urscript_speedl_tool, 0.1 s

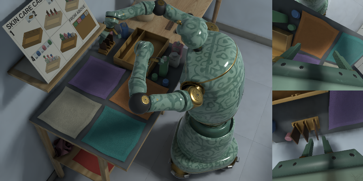R -195 1369 1434, -34 93 16, -43 -1 -90, 30. L 45 1294 1073, 0 100 0, -31 0 -95, 110. Base. Camera 1481, 1 79 61, 100 -1 0

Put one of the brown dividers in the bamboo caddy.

speedl(in_tool([0.026, 0.007, 0.061, 0.00, 0.00, 0.00]), a=5) # right
rq_move(185) # right
speedl(in_tool([0.000, 0.000, 0.000, 0.00, 0.00, 0.00]), a=5) # left
rq_move(0) # left
set_base([0.000, 0.000, 0.00])
